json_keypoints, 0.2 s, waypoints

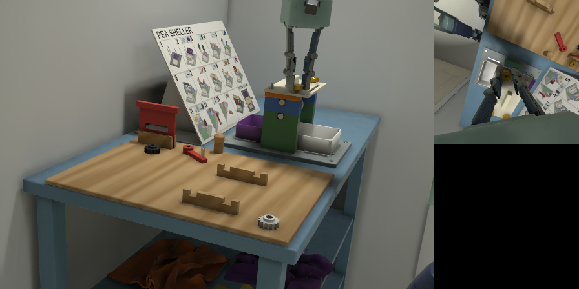R 411 -170 1044, 0 0 -100, 80 61 0, 25. Base. Camera 116 995 1262, 36 -88 -31, -91 -40 6
{"arm": {"points": [411.2, -169.7, 1164.2, 393.2, -183.8, 1044.3, 428.9, -156.6, 1044.1]}, "base": [0.0, 0.0, 0.000]}

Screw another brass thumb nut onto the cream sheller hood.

{"arm": {"points": [409.7, -169.2, 1163.1, 400.3, -167.6, 1043.1, 420.0, -172.2, 1043.2]}, "base": [0.5, 0.6, 0.000]}
